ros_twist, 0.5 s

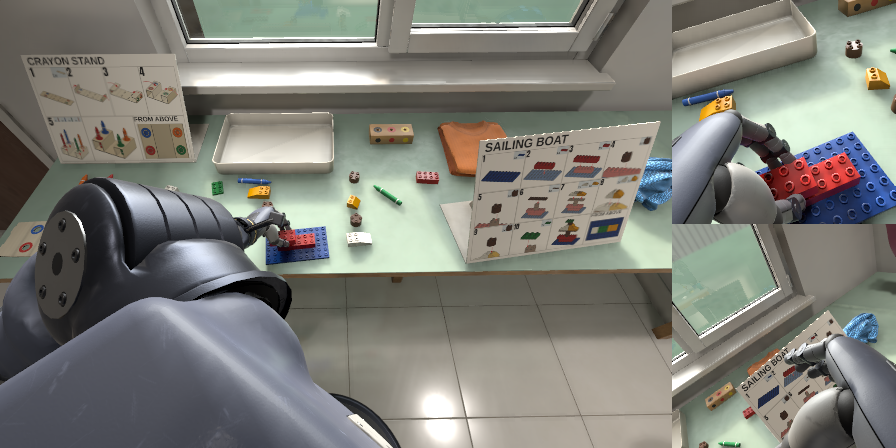R 501 -46 1235, 4 85 -53, 100 -2 3, 96, tips 15 -12 123, 21 106 124, 4 106 125, -13 107 122, -28 104 102. L 287 459 802, 33 -23 -91, -58 -81 0, 26, tips 15 -29 124, 23 -69 125, 7 -69 124, -10 -42 56, -22 -42 51. Base. Head 49 54. Camera 98 55 1455, 38 44 -81, 75 -66 0

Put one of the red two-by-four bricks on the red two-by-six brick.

right_twist: {linear: {x: 0.000, y: 0.000, z: 0.000}, angular: {x: 0.00, y: 0.00, z: 0.00}}
right_gripper: {position: 0.096}
right_thumb: {thumb_x: 0.000, thumb_y: 0.000, thumb_z: 0.000}
right_index: {index_x: 0.000, index_y: 0.000, index_z: 0.000}
right_middle: {middle_x: 0.000, middle_y: 0.000, middle_z: 0.000}
right_ring: {ring_x: 0.000, ring_y: 0.000, ring_z: 0.000}
right_little: {little_x: 0.000, little_y: 0.000, little_z: 0.000}
left_twist: {linear: {x: 0.000, y: 0.003, z: -0.009}, angular: {x: 0.00, y: 0.00, z: 0.00}}
left_gripper: {position: 0.011}
left_thumb: {thumb_x: 0.000, thumb_y: 0.000, thumb_z: 0.000}
left_index: {index_x: 0.000, index_y: 0.000, index_z: 0.000}
left_middle: {middle_x: 0.000, middle_y: 0.000, middle_z: 0.000}
left_ring: {ring_x: 0.000, ring_y: 0.000, ring_z: 0.000}
left_little: {little_x: 0.000, little_y: 0.000, little_z: 0.000}
cmd_vel: {linear: {x: 0.000, y: 0.000}, angular: {z: 0.000}}
head: {pan: 0.00, tilt: 0.00}
